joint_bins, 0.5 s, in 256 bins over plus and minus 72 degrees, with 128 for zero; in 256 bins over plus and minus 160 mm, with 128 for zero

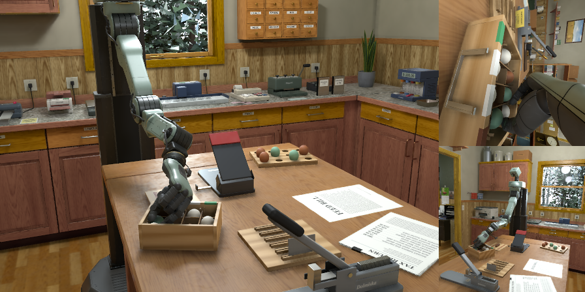R joints -5 39 52 -37 -43 -16, 874 -54 70, 25 -70 -67, 94 34 0, 22, tips 20 28 148, 20 84 150, 8 54 76, -14 52 68. Torso joints 708. Base. Camera 1932 -252 574, -91 32 -27, 34 94 -2

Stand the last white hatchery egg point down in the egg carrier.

128 128 133 131 125 124 69 128 126 128 128 128 128 128 128 128 128 128 128 128 128 128 128
